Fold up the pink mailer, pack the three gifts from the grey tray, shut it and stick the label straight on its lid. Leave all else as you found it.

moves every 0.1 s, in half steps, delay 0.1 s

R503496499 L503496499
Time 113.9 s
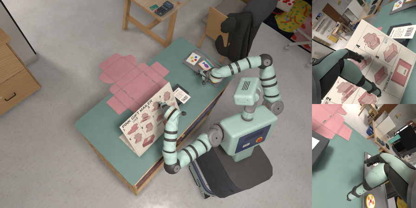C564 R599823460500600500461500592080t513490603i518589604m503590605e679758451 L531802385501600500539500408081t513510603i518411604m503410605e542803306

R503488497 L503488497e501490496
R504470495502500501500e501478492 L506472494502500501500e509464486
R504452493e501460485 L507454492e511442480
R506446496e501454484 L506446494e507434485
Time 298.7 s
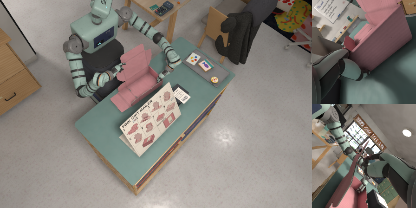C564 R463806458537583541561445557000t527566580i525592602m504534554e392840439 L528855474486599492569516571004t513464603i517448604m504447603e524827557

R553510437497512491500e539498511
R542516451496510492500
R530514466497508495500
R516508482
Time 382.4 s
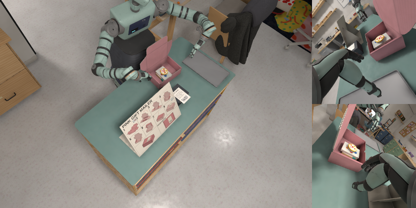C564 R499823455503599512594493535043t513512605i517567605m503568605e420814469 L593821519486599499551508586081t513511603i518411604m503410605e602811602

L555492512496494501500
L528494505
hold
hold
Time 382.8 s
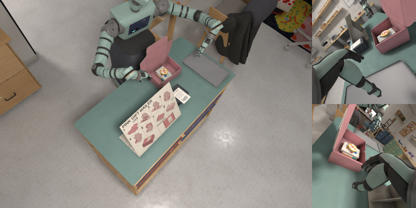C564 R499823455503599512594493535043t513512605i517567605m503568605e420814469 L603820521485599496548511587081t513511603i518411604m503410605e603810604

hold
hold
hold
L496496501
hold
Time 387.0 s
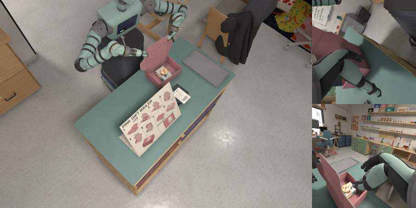C564 R498779480545574551587478455040t513513605i517565605m503566605e398796464 L544833545516597484572500569081t513511603i518411604m503410605e573822629

R551478589522526492500 L448528436490512492500e484544421
R551478589520524492500 L452528435490512492500e477544425
R547480585519524494500e580472495 L457522439491508495500e475538430
R544488578516522495500 L464516444495506496500e477528437
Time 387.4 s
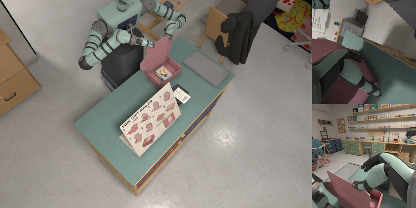C564 R509775498558564551575483436040t513513605i517565605m503566605e408788462 L533840530520595476579500562081t513511603i518411604m503410605e570831612

R530506556512516496500 L467510447
R515518532508508496500 L470502452
R504514512 L472500457
L476500465497500501500
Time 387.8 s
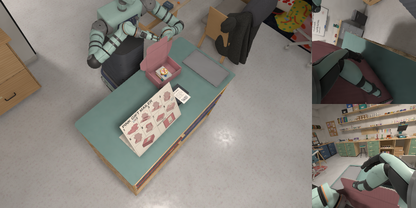C564 R517775510566557549567487426040t513513605i517565605m503566605e420785463 L526843519521594473580499560081t513511603i518411604m503410605e566834599

L485498480
L495496496498500499500
L499498502
hold
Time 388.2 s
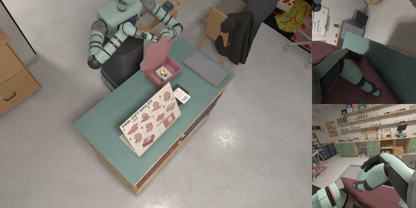C564 R517776510566557550567487426040t513513605i517565605m503566605e421786463 L522843513521594473580500560081t513511603i518411604m503410605e564834594

R499500502t500502500i500497500m500497500
R499510502t500505500i500495500m500495500 L500496500
R499520502i500495500m500495500 L501496498
R500532500t500505500i500495500m500495500
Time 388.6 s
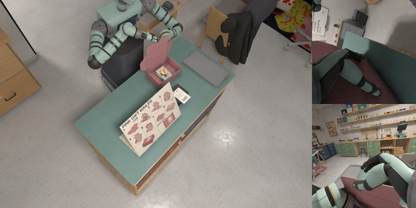C564 R517777511566557550566487426035t513515605i517563605m503563605e421786462 L523843513521594472580500560081t513511603i518411604m503410605e564835594

R501542498t499505500i500495500m500495500 L501498498
R501538498t499505500i500495500m500495500 L501498498
R498526499t500505500i500495500m500495500 L501496498
R497512501t500505500i500499500m500495500
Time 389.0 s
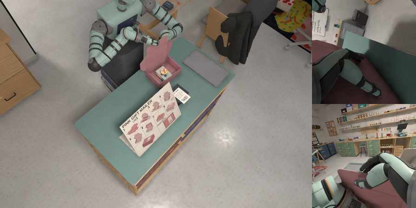C564 R517786510566557550567487426023t513521605i517556605m503557605e419793462 L523843512521594472580500560081t513511603i518411604m503410605e564834593

Rt500505500m500495500
Rt500506500m500499500
Rt500506500m500501500
R499498502t500506500
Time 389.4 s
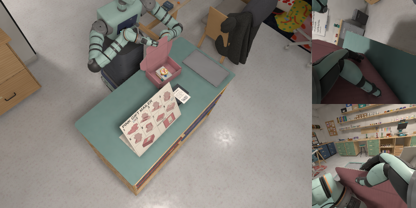C564 R517788510566557550567487426014t513527605i517555605m503553606e419794462 L523843512521594472580500560081t513511603i518411604m503410605e564834593

Rt500506500
Rt500506500
R499496502t500503498i500497499m500498499
Rt501511495i500491497m500494498
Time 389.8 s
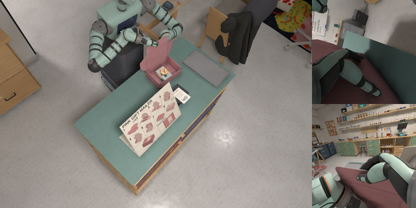C564 R517788510566557550567487426008t513534605i517555605m503554606e419794462 L523843512521594472580500560081t513511603i518411604m503410605e564834593

R500496500503502503500t500502500i500495500m500495500
R506498494514502515500t499498501i500503501m500496500
R516498484529500527500t500503498i500499499m500499499
R520496479539500534500t502516492i500491497m500497498
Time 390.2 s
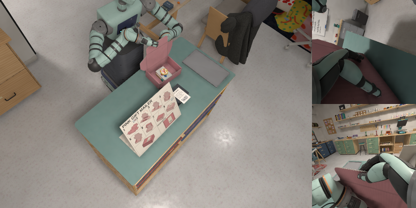C564 R518788509563558552566494425002t513536604i517551605m503550605e420792462 L523843512521594472580500560081t513511603i518411604m503410605e564834593

R523498476544500538500t504523487i499485494m500494497
R523500474546500541500t503520489i499489496m500493497
R524504472546500541500t503520489i500489495m500491496
R527508469542500537500i500490496
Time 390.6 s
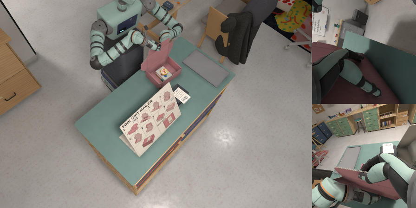C564 R522788504547554570562536431000t513539603i517548604m503552605e425787463 L523843512521594472580500560081t513511603i518411604m503410605e564834593

R530512466540500537500t504522488
R531518464542500537500i499492497
R530522466544500538500
R526528473544500540500
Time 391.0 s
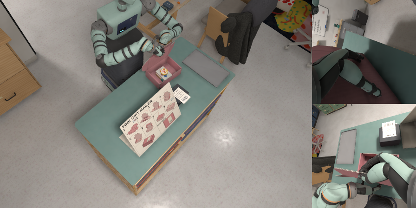C564 R529789497533540586547572449000t512537603i517546603m503552605e434785465 L523843512521594472580500560081t513511603i518411604m503410605e564834593

R520534479540500539500
R514536484527500526500
R510536489514502515500e532530511
R503524497m501494498e522528505
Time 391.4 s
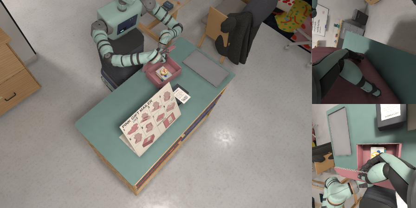C564 R534795491525521594526593473000t513537603i517547603m503549604e445786469 L523843512521594472580500560081t513511603i518411604m503410605e564834593

R499512502e509514503
hold
Ri500489495
hold
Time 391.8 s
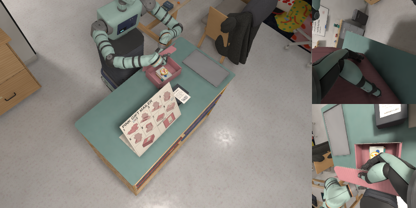C564 R535797490525520595523594474000t514539603i517549604m504549605e447789469 L523843512521594472580500560081t513511603i518411604m503410605e564834593

Rt502516492i500491497m500496498
R499508504t500506498i500497499m500499499
R499516504t500499500i499500500m500501500
R499526502498498499500i499501500m500502500
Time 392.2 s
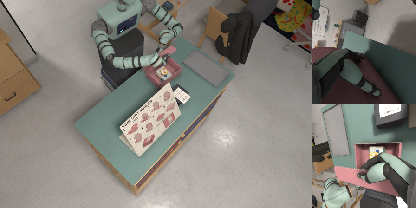C564 R535798490526520595523594474000t514538603i518549604m503549604e447789469 L523843512521594472580500560081t513511603i518411604m503410605e564834593

R502534501495498496500t499499499i500502500m500503500
R502536501493500496500t499500499i500503500m500503500
R499538502493500496500t498495499i500507500m500506500
R499536504493500496500t497487500i500513501m500511501
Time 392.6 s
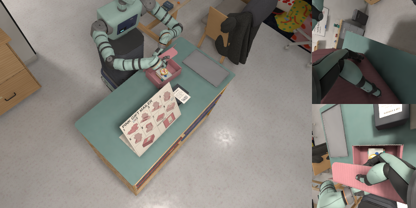C564 R535805489525521594526593472008t516531604i517552604m503552604e446793469 L523843512521594472580500560081t513511603i518411604m503410605e564834593

R498532506493500496500t496480499i500515501m500513501
R496526507493500496500t496482499i501510501m500508501
R495524509493500496500t496488498i501504500m500504500
R492522512491500495500t495496499i500499500
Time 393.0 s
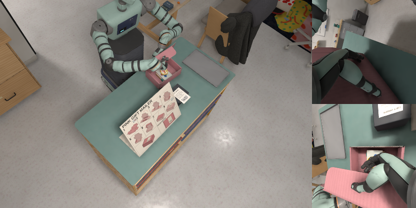C564 R535811489526524593529591469047t515506604i517567605m503565605e444797468 L523843512521594472580500560081t513511603i518411604m503410605e564834593

R489522513491500495500t495501500
R489518513493500496500t495505500i500499500
R489518513493500496500t495508500
R489516513492500493500t494510500
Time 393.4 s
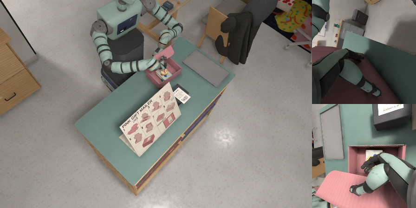C564 R534815491527527592532588465050t514503604i517565605m503565605e441800467 L523843512521594472580500560081t513511603i518411604m503410605e564834593

R487512513492500493500t494511500
R488508511493500496500t495511500
R491506509493500496500t497510499
R493504508493500496500t498509499
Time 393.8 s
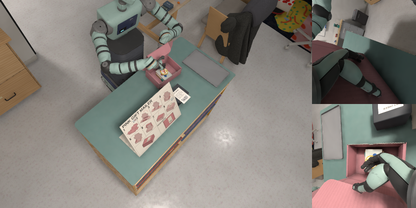C564 R532818493529530591535585461042t511511604i518565605m503565605e438802466 L523843512521594472580500560081t513511603i518411604m503410605e564834593

R496500507492498493500
R499496504487498489500
R500492500482500485500t499500501
R502486488480500483500t500498501
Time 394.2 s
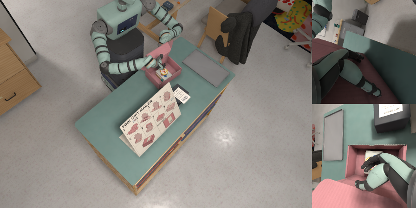C564 R532818494530535589540580455034t511518603i518565605m503565605e436803465 L523843512521594472580500560081t513511603i518411604m503410605e564834593

R506478477480500483500t500497501
R507468473480500483500t501496500 L494498504
R507460473482500484500t502497500 L492498510
R504454476482502484500 L494498519
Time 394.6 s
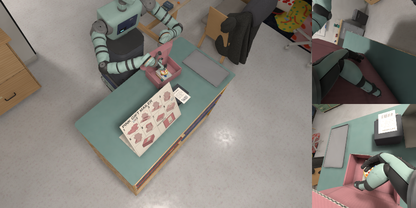C564 R533813488535543583550567445038t511515604i518565605m503565605e434802465 L523843513521594472580500560081t513511603i518411604m503410605e564834593

R500452481482502484500t501499500 L496496524e502508513
R498470493489500490500 L499496516
R498488499 L500498506
hold
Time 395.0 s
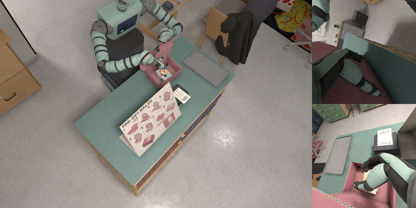C564 R534806485539548579555556438039t512514604i518565605m503565605e433799464 L522843516520594472580500560081t513511603i518411604m503410605e564835596

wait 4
R497498501
hold
hold
hold
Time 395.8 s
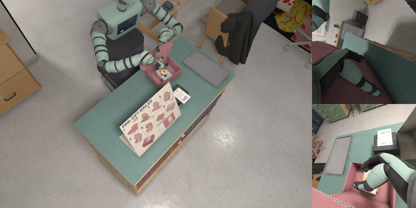C564 R534806484540548579555556438039t512514604i518565605m503565605e433799464 L522843516521594472580500560081t513511603i518411604m503410605e564835596

R483486488490496499500 L508496520500502500500t500495501i500505501m500506500
R465472473478494495500 L520496540t500490501i500511501m500512500
R448460459468490494500 L535488560503498503500t500489501i500511501m500511500
R436456451462486494500 L547478573508492507500t500487501i500511500m500511500e527478577
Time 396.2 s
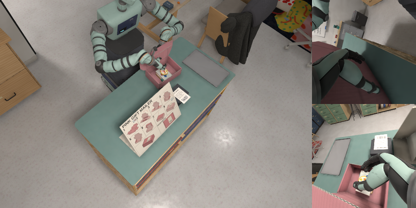C564 R529803480538555574559548434039t512514604i518565605m503565605e430798463 L526843522520594473581500559072t513504604i518420606m503418605e566835600

R423468447457484496500 L559468581513482511500t500487500i500511500m500512500e528462585
R413488446452482499500 L566460585515474513500t500488500i500511500m500512500e527448596
R403510449449480502500 L570456589516470516500t500494500i500503500m500502500e521440602
R397526461446476503500 L567456584515466518500t499500500i500501500m500501500e509438600
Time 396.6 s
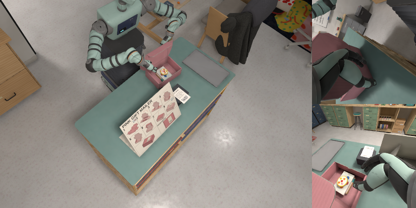C564 R511799467532576556568522430039t512514604i518565605m503565605e416794462 L539836540515597483571501571044t513489605i518433606m503432606e572827620

R404532491447468501500 L555456563508456520500t500499500i500502500m500502500e499448586
R415534520450460498500 L539458540503446522500t500488499i500510499m500506499e494460568
R429536544453456495500 L530464523499440523500t500499500i500502500m500502500e491470552
R442532554458458494500 L525466513496438520500t500501500m500501500e491472546
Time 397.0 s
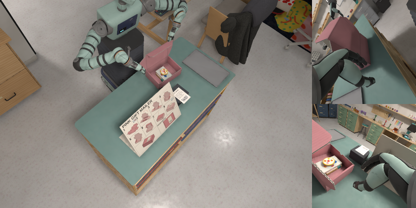C564 R491807465523593529584496446039t512514604i518565605m503565605e395796464 L550827552503600491541507591035t513484604i518438605m503435605e572816640

R466518556476472496500 L521466511494440519500e491470539
R491506552492486499500 L520468511493440521500e490470535
R503500530 L520468511493440521500e490464530
R503498511 L520466511493440521500e490460528
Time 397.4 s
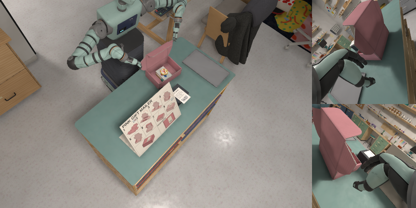C564 R485811476522596517592486463039t512514604i518565605m503565605e385797468 L554820554492599486494514599039t513487605i518435606m503435605e570809649

L516466508492440518500e492454518
R497498501 L509468497492444516500
L492474472496464513500
L477482448498484506500e530464436
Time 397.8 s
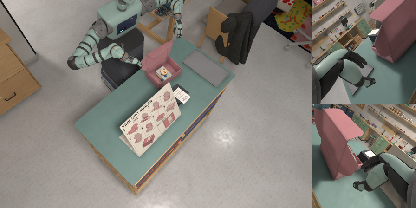C564 R486811477521596517592486463039t512514604i518565605m503565605e385797468 L557814553487596477452514587040t513487605i518435606m503435605e568798654

L472488446
L472492457
L482494479
hold
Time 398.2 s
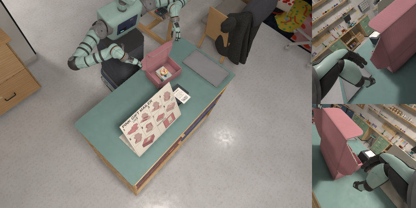C564 R486811476521596517592486463039t512514604i518565605m503565605e385797468 L552812543486596477449513585040t513487605i518435606m503435605e574794640

L497496503
hold
hold
hold
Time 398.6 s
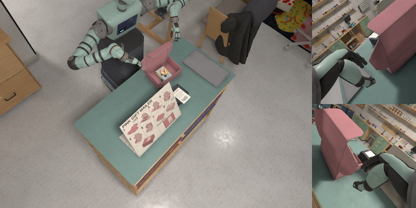C564 R486811476521596517592486463039t512514604i518565605m503565605e385797468 L552812543487596476449514585040t513487605i518435606m503435605e575794639

L499498502
R500498500 L499498502
hold
hold
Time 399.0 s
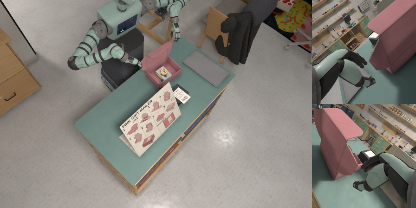C564 R486811476521596517592486463039t512514604i518565605m503565605e385798468 L552812543486596476449514585040t513487605i518435606m503435605e575795639

hold
R505496510500504500500t500505500i500495500m500495500 L492498493500494500500t500495500i500506500m500505500
R515496520500510500500 L485496482500488500500
R525498527500514500500i500495500m500495500 L480494472497482501500t500495500i500506500m500505500
R531498534500518500500t500504500i500495500m500495500 L476494465497480501500t500495500i500506500m500505500
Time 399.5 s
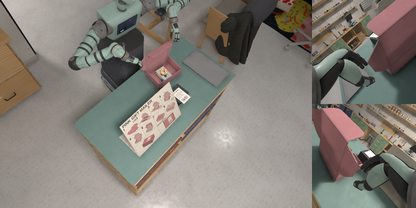C564 R488811478522596517591486460032t512517604i518562605m503562605e388797467 L550812541487596476445513582032t513484605i518439606m503438605e576795634

R526498530500516500500t500504500i500495500m500495500 L477494469500482500500t500496500i500506500m500505500
R518498523501510498500i500495500m500495500 L482494477500486500500t500496500i500506500m500505500
R508496515t500504500i500495500m500495500 Lt500495500i500507500m500505500
R502496507498502499500t500504500i500495500m500495500 L496496499498498499500t500495500i500507500m500505500
